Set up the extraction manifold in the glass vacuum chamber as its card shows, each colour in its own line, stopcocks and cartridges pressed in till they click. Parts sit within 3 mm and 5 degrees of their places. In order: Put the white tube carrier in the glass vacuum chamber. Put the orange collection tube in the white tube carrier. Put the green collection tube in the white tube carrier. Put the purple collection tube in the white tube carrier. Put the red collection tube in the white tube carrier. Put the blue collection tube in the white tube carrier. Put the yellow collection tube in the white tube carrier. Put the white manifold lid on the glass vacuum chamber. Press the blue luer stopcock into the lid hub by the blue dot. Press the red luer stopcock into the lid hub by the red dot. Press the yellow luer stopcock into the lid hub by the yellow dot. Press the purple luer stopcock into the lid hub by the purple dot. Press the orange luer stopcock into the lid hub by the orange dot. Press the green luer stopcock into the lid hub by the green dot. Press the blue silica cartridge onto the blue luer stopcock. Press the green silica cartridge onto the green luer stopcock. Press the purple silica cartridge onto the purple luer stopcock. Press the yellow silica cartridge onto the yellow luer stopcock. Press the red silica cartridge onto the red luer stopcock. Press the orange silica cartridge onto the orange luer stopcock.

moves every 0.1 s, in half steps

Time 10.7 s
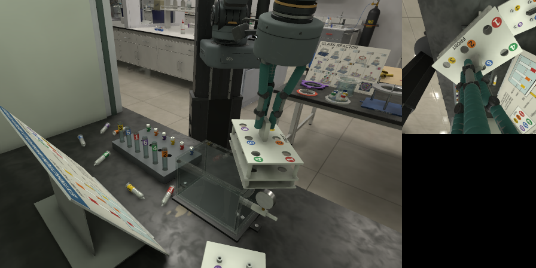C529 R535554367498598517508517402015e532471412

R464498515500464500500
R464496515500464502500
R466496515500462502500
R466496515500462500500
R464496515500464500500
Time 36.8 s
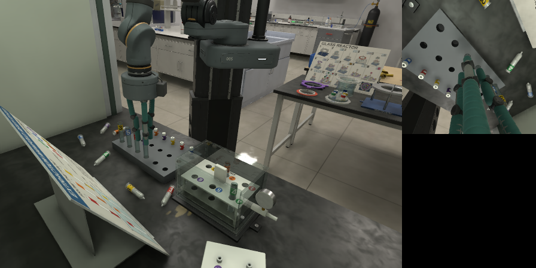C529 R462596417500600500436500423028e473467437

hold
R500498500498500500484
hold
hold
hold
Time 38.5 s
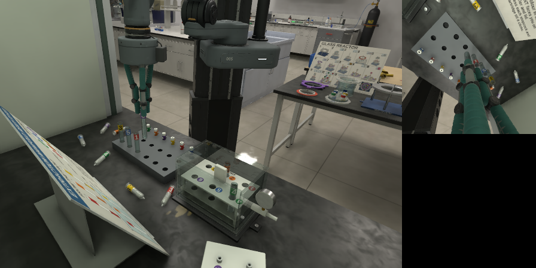C529 R462572417499600499436499423015e481451452

R535414465
R553436446
R569464429
R577488420
R579500418
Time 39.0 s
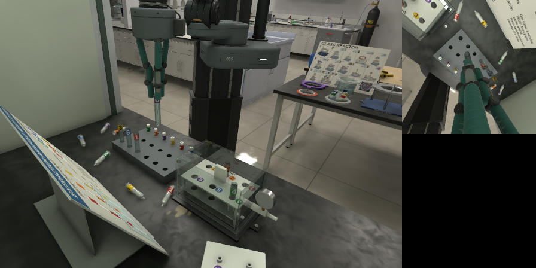C529 R477555402499600500436499423015e493448449

R577502420
R578502422
R578506422498502498500
R569524429
R556546441
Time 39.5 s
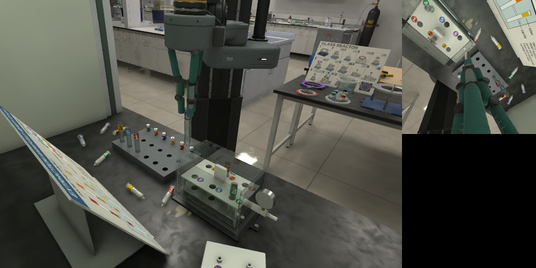C529 R495556383500600500435500424015e504455433

R531564465498500500500
R510574488
R498564502
R496546503
R498522502
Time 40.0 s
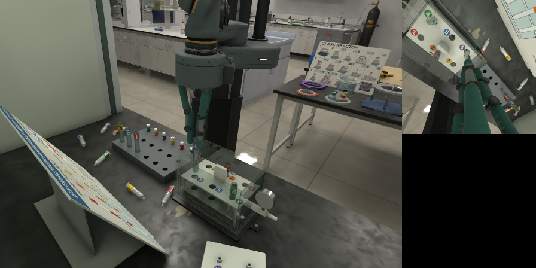C529 R501574377500600500435500424015e506463424

hold
R498500500
hold
R498502500
R500508500502500500500
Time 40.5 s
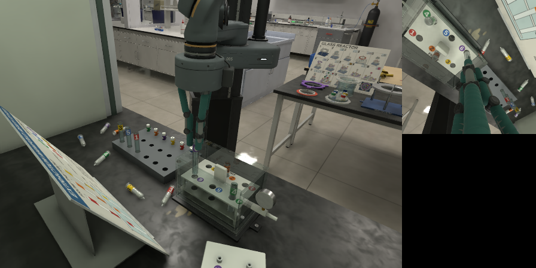C529 R501574377500600499435499424015e506463424

R500518502504500499500
R498530500
R498542500
R500554498
R500560500
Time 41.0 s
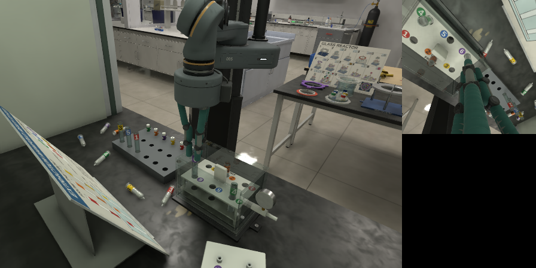C529 R501584378500600502435501424015e506469419

R500548500
R500530500
R500512500
hold
hold
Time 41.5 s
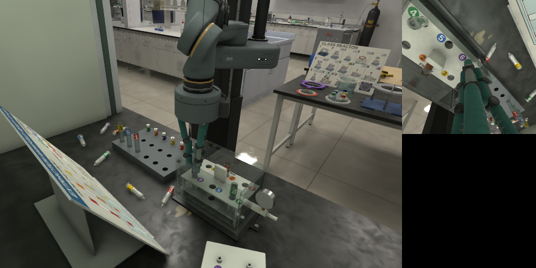C529 R501591378500600501435501424015e505473416

R500500500500500502510
R500500500500500502504
hold
hold
hold
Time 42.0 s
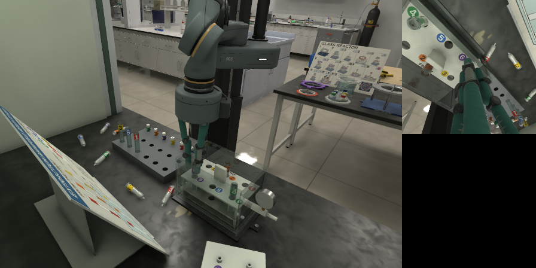C529 R501591378499600501435500424019e506473416

hold
hold
hold
R500488500
R500472500
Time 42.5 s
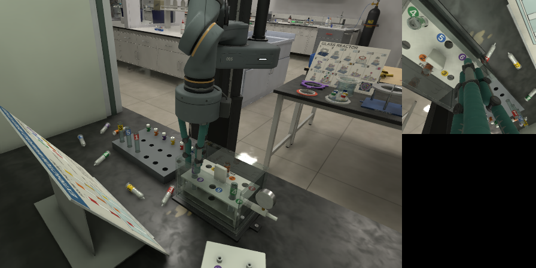C529 R501590378499600501435500424019e506473417

R500458500
R497452505500502500509
R482450519500506500500
R465454535500510500500
R445474554502516498500
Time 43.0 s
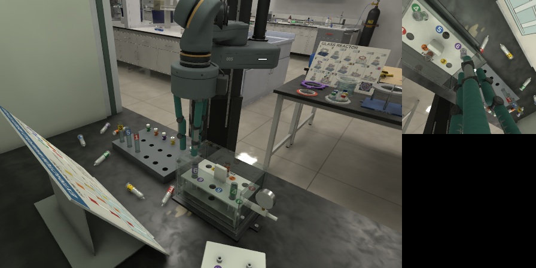C529 R498579380499600501433500426028e504464424

R433492568502522498500
R426502573500524500500
R428502573500522500500
R428502573500522500500
R426502573500522500500
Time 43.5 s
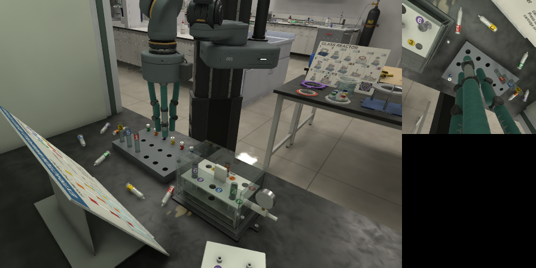C529 R480577398500600500420500440028e490457436

R426502573500524500500
R427502571502522502500
R427502571502522502500
R429506569500522500500
R444528557500518500500
